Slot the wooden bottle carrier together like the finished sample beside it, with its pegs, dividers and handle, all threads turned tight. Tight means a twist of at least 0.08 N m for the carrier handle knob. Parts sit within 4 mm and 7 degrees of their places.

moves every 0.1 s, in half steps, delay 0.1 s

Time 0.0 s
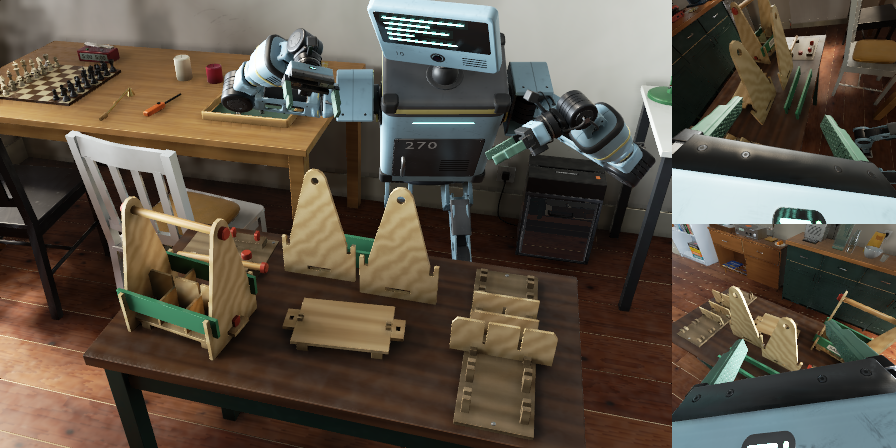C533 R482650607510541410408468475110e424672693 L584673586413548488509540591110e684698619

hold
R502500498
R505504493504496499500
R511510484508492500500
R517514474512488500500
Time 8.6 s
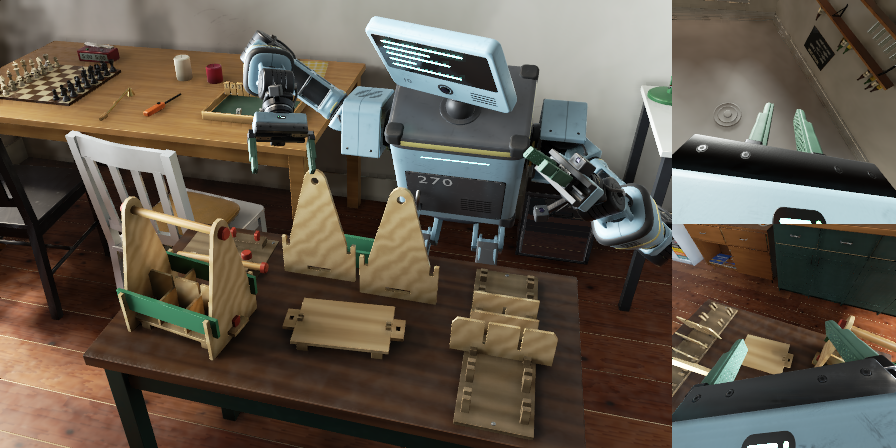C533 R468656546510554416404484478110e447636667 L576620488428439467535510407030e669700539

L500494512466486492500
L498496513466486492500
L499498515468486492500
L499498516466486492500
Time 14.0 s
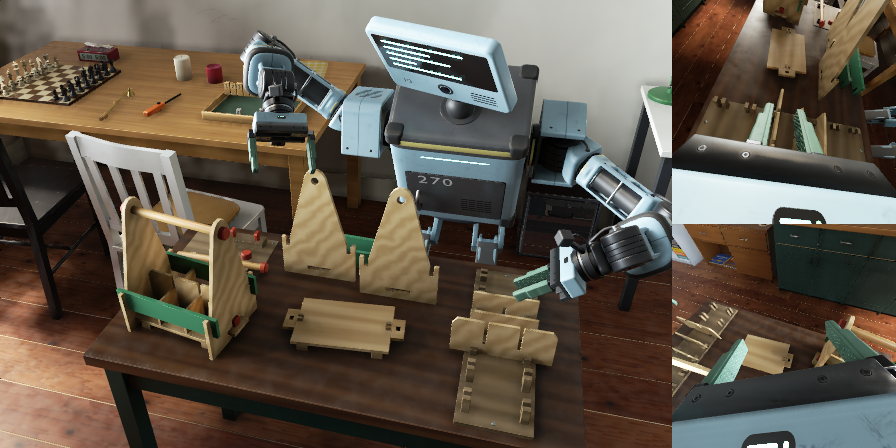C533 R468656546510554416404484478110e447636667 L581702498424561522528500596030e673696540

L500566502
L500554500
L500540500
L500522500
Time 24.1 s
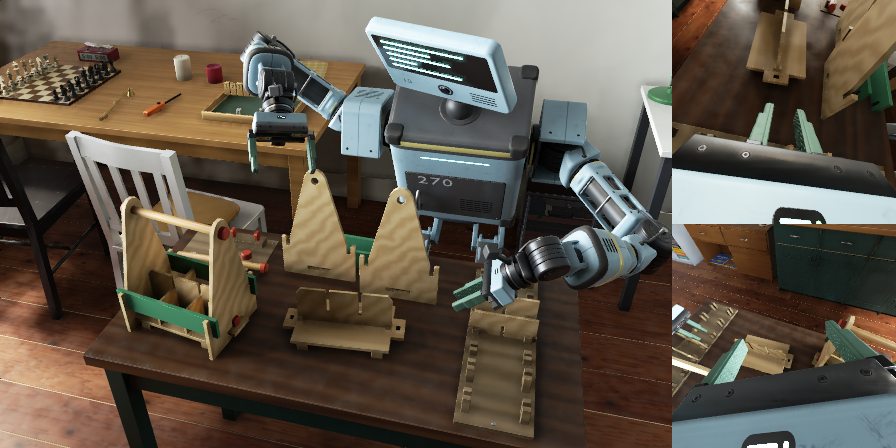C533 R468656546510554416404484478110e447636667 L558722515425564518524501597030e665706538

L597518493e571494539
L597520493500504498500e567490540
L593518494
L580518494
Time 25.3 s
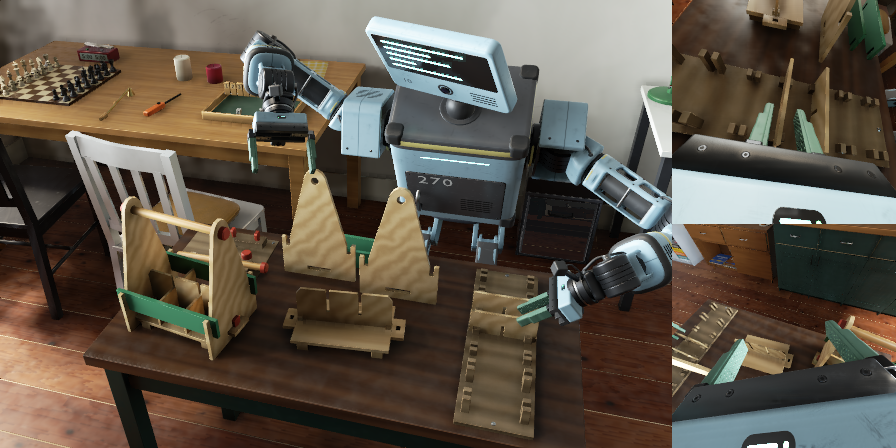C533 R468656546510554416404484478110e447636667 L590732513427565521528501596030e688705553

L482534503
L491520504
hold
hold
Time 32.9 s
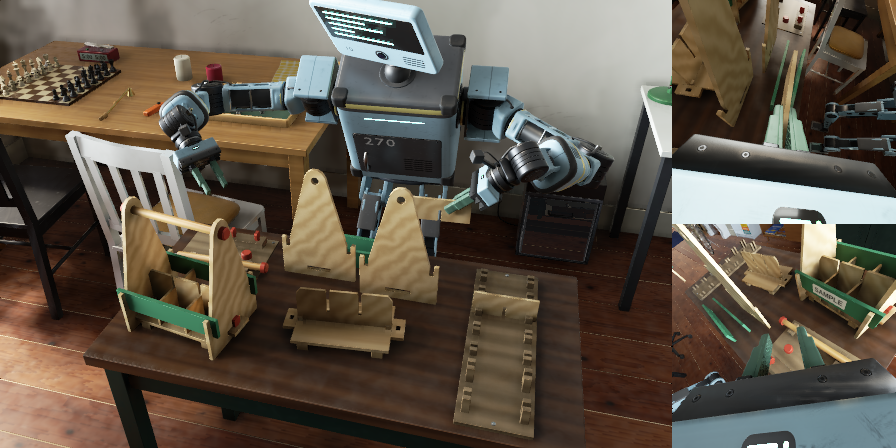C533 R421700601554555436420509441036e396686711 L558700574426565518524501597006e654694611

R570534474501464504500e505512430
R569530478499464506500e507508433
R564524483500466508500e508502439
R558520486500468508500e510494445
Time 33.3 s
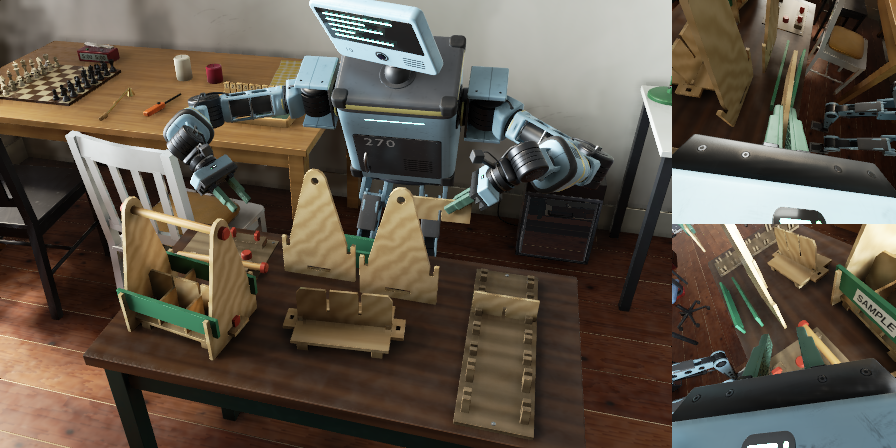C533 R436707595568557453440506420036e397689696 L558700574426565518524501597006e653694611

R553516488498470509500e510490449
R545512491498474509500e511492453
R538510495499478506500e510488459
R530508496499482506500e510486466
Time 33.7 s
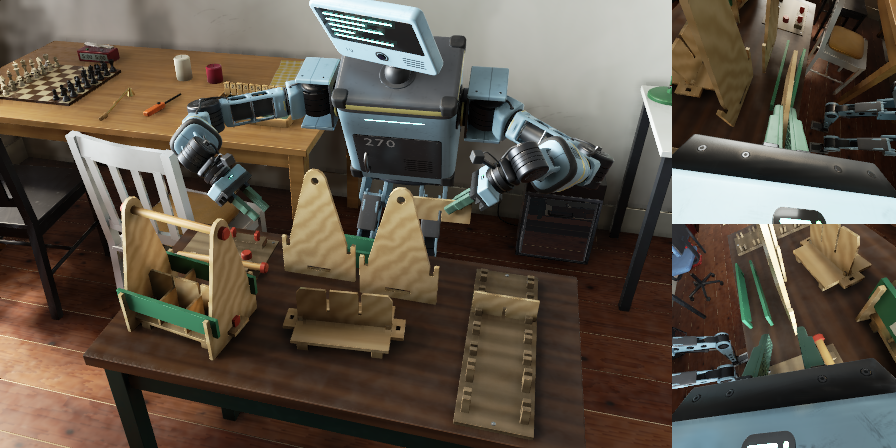C533 R448711592573561469460502409036e399688685 L558700574426565518524501597006e653695611

R522504498499486506500e508490476
R518504498499490504500e506492480
R512502498500492502500e505494485
hold
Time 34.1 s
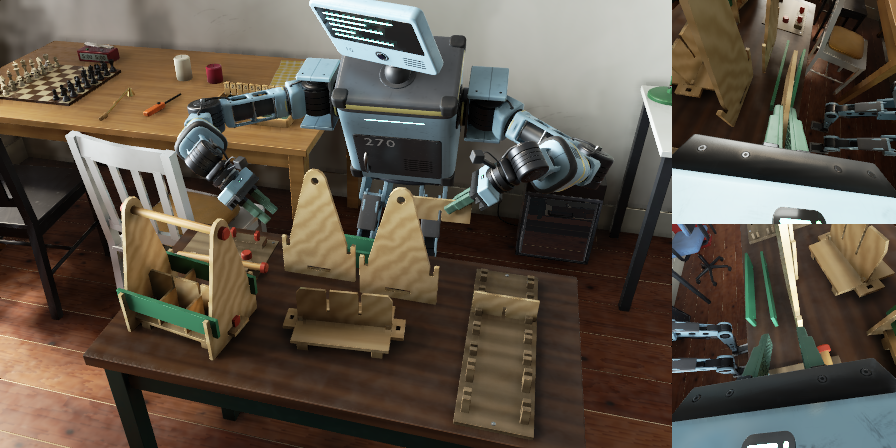C533 R453712591574564477470500405036e401685679 L558700574426565518524501597006e653694611

hold
hold
R505524485498500498500
R512546467497500496500
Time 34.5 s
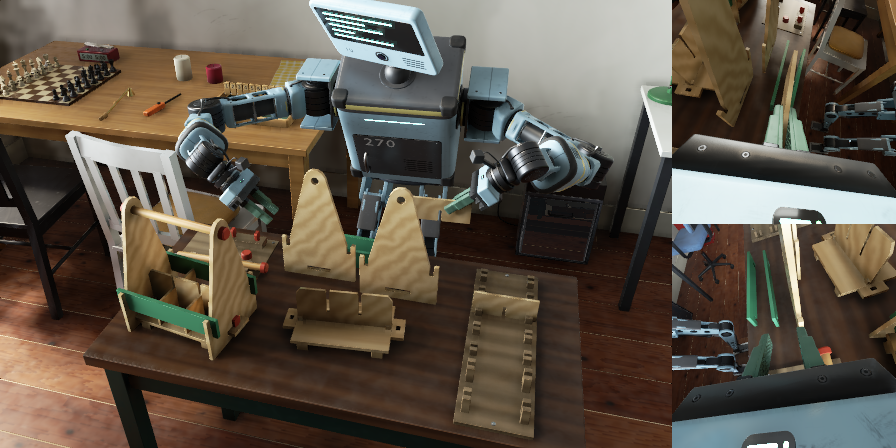C533 R454712591574564479472501404036e401685678 L558700574426565518524501597006e653695611

R515554460499500494500
R511546465499502494500
R506528480
hold
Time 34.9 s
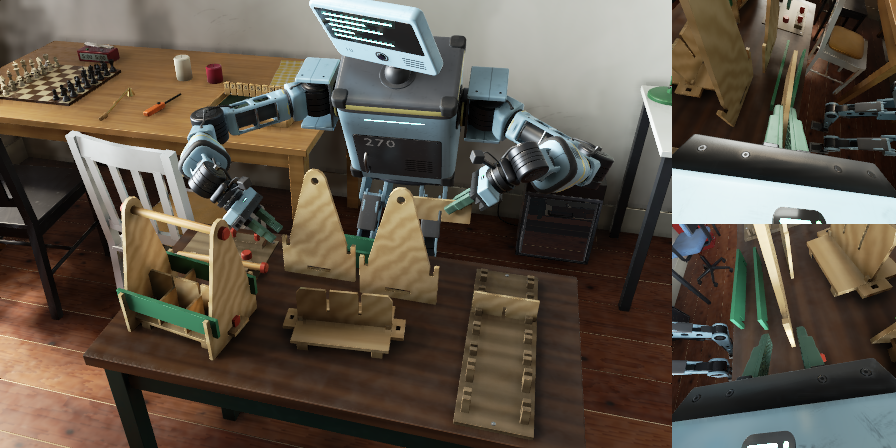C533 R456723583576561478472501404036e404690672 L558700573426565518524501597006e653695611

R500500500498500500500
hold
hold
R515508495
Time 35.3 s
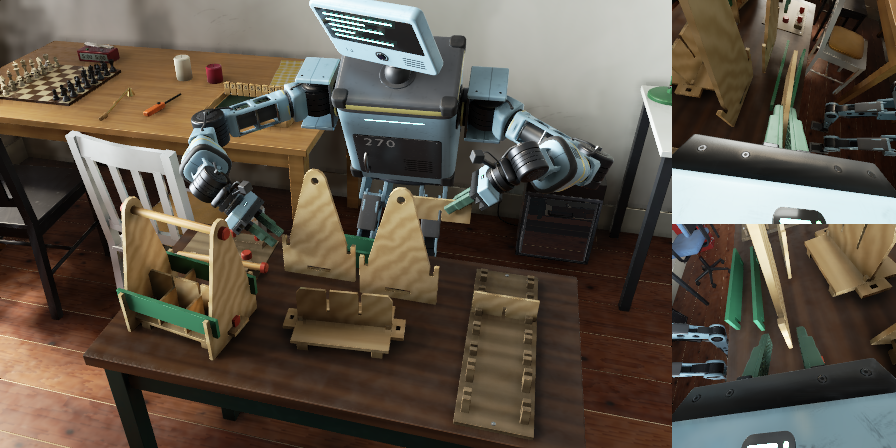C533 R457724582576560477472500404036e404691671 L558700574426565518524501597006e653695611

R533516491502498498500
R545526489
R546530487
R545530489
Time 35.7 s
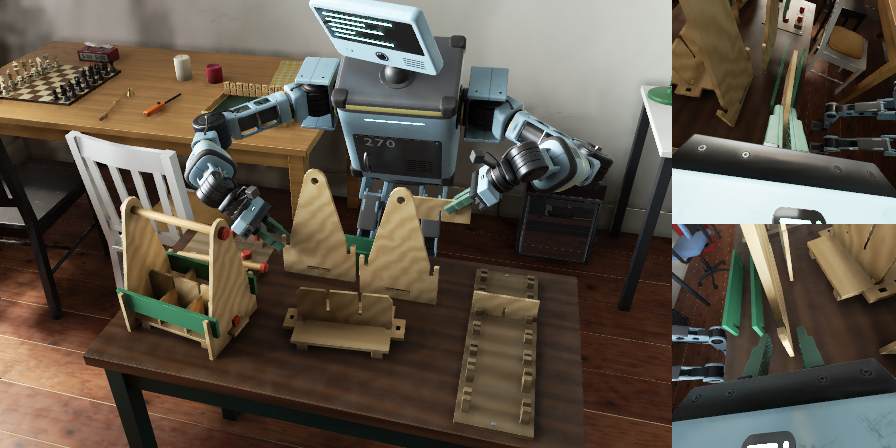C533 R463727581577560478473501404036e406693668 L558700574426565518524501597006e653695611

R539530492e512506479
R531526494
R523516493
R514510497
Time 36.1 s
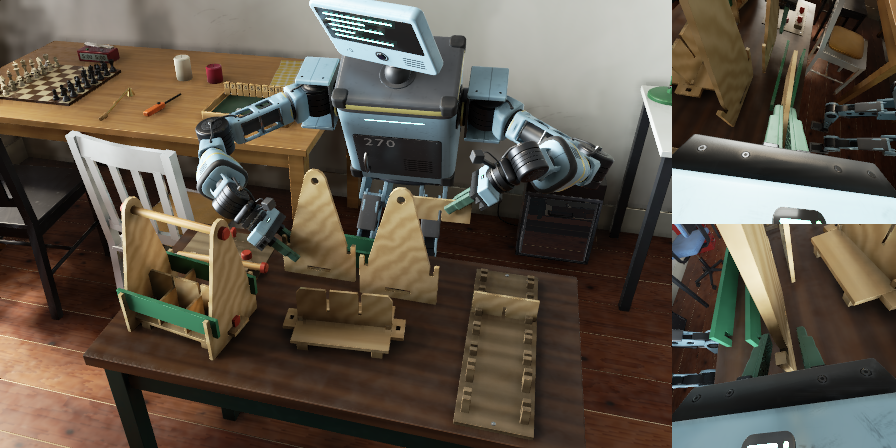C533 R471733578577560478473501404036e408695664 L558700574426565518524501597006e653695611

hold
hold
hold
R500500500500500500464
hold
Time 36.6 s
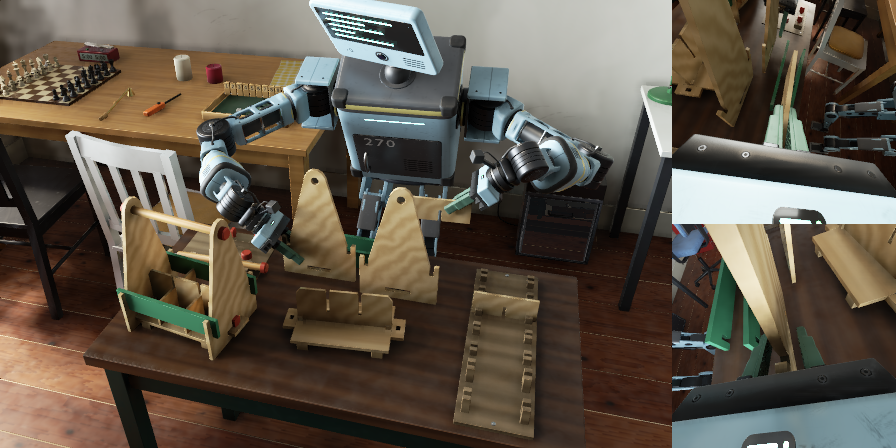C533 R473735578577560478473501404036e409696663 L558700574426565518524501597006e653695611

hold
hold
hold
hold
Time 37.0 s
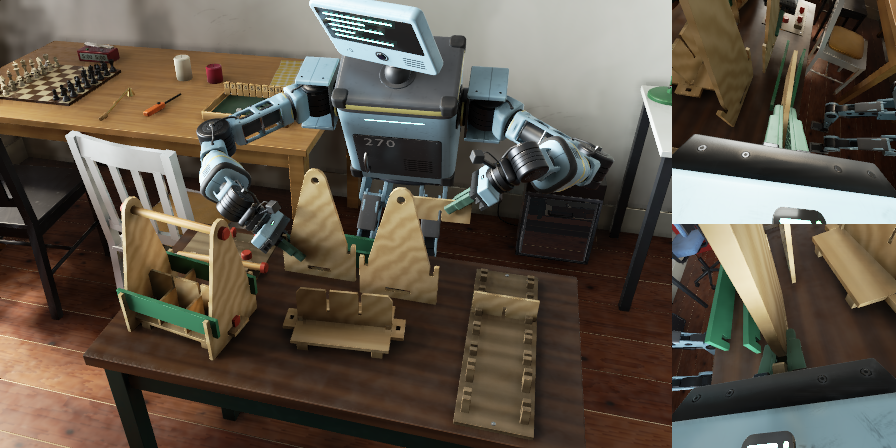C533 R473735578577560478473501404009e409696663 L558700574426565518524501597006e653695611

R500488500500504500500 L496498501500494500500
R498466502500510500500 L486496501500486500500
R498454502500520498500 L478494500500478500500
R499462506500528498500 L471492498500470500500
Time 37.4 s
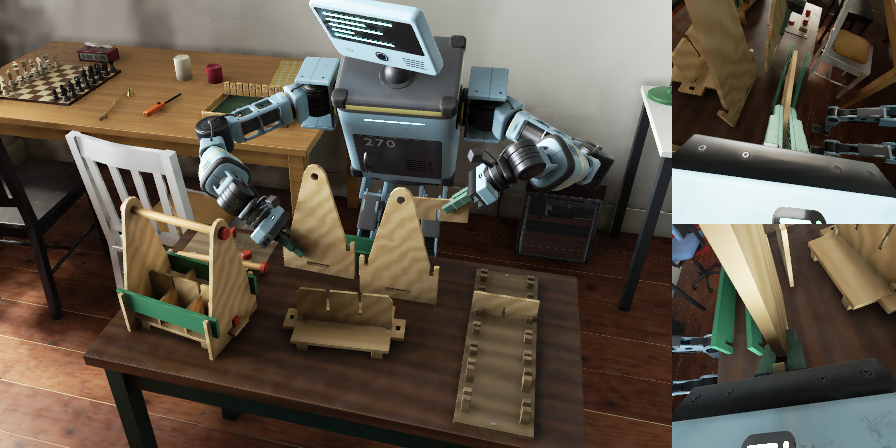C533 R473730578575560474467501406009e408694665 L556699574425565512517501599006e654694611

R500474508498534498500 L465490497500466500500
R500482508498536498500 L463488497500464500500
R500486508500536500500 L458488496500464500500
R500486508500536500500 L456488494500464500500
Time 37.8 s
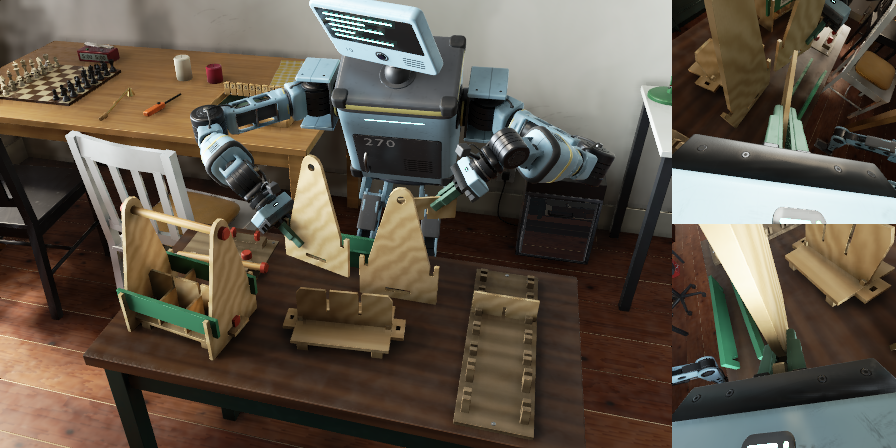C533 R473726580566560455443500418009e403689673 L548697573424565492490500600006e654692610

R498486511500534498500 L452488493500466502500
R498486513500534498500 L447486490500466502500
R500486510500536498500 L438486488500464500500
R500486510500536498500 L432486485500464500500e428474457
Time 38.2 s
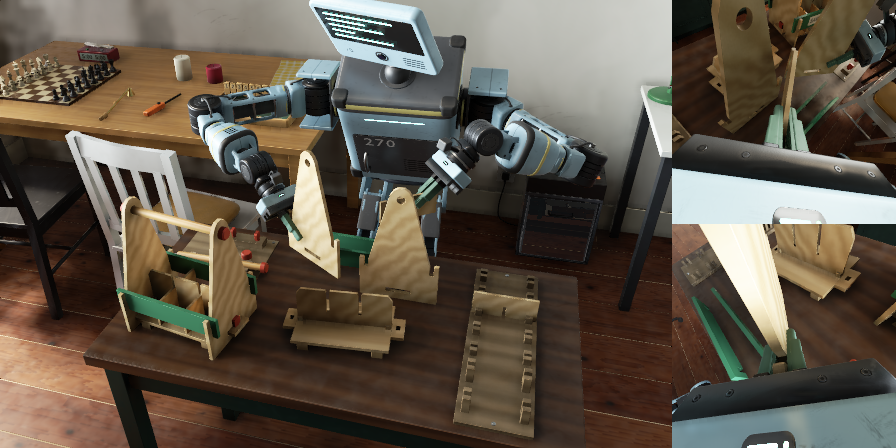C533 R472723582551560439423500436009e401683678 L537694571429565473465500594006e647690605

R498486511500536500500 L423486481500464500500e416472455
R498484511500536500500 L414484476502466500500
R498486511500536498500e503498493 L411488471502468500500
R496486511500536498500e504496489 L413494462500466498500
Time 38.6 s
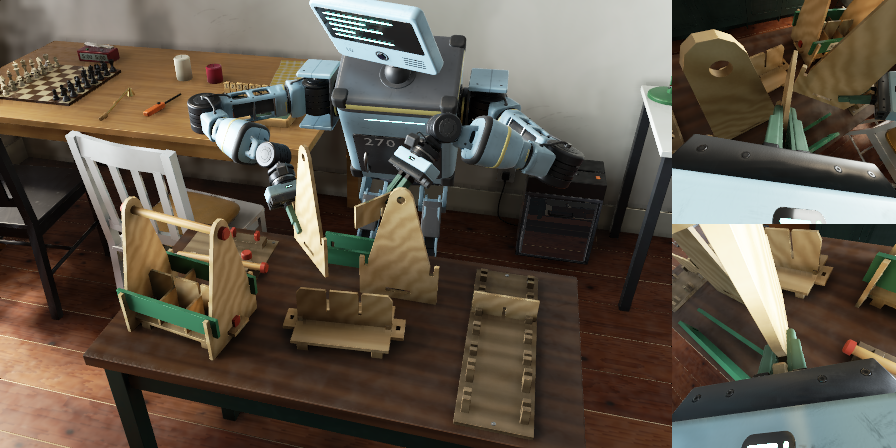C533 R472720584532560427408500460009e400683679 L519691567438566456442500581006e628684596

R496484511500536500500 L422502454500466498500
R496484513498536500500 L431512448500466500500
R497484515498536500500 L441520440500464502500
R497486515500536500500 L453526436500464500500
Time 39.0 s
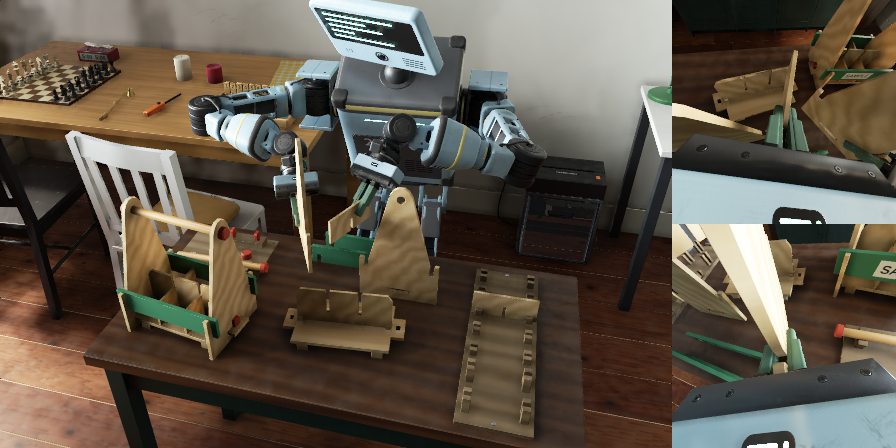C533 R471717587510560420401500488009e402682675 L501693557452566442423500563006e604681592

R497486515500534500500 L460534432498464500500
R497488515500530500500 L466538429498466500500
R498490511500522500500 L471542426500466500500
L477546425500466500500
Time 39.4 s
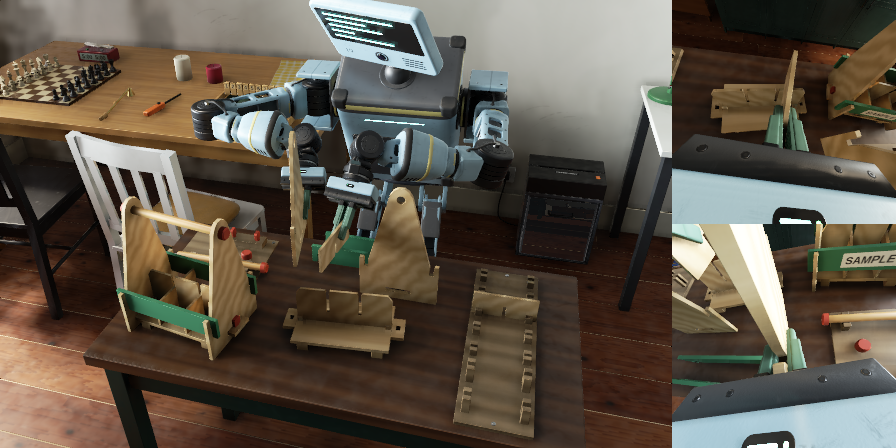C533 R470714590490560420401501512009e405682668 L492700542470566431409500540006e586681593

L480544431498468500500
L487536443498474500500
R500498500498500500500 L495524462500484500500
L501512484
